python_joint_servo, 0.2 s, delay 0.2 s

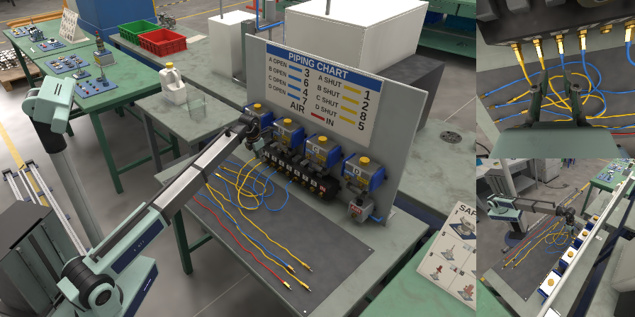R joints -68 103 198 200 -4 -87 17, 406 824 124, 17 21 -96, 77 -64 0, 28. Torso joints 519. Base. Camera 750 -449 1125, -27 75 -61, 95 31 -4
arm.servo_j([-1.182, 1.790, 0.198, 0.200, -0.078, -1.525, 0.297])
arm.gripper.move(0.028)
torso.move(0.519)
base.move(0.000, 0.000, 0.000)

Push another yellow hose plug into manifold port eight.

arm.servo_j([-1.081, 1.818, 0.172, 0.174, -0.127, -1.582, 0.489])
